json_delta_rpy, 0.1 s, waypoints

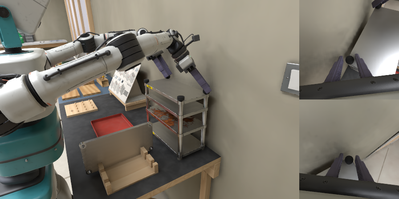R 724 -130 323, 50 -35 -79, -57 -82 0, 41. L 714 170 322, 34 -46 -82, -80 -60 0, 41. Base. Camera 192 -678 582, 39 84 -38, 89 -44 -5

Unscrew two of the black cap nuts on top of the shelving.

{"right": {"position": {"x": -0.3, "y": -0.7, "z": -5.4}, "rotation": {"roll": 0.1, "pitch": -0.1, "yaw": 0.1}, "grip": 0.01}, "left": {"position": {"x": -0.4, "y": 0.4, "z": -3.8}, "rotation": {"roll": -0.1, "pitch": 0.2, "yaw": 0.6}, "grip": 0.01}, "base": {"forward": 0.1, "left": -0.1, "turn_left": 0.0}}
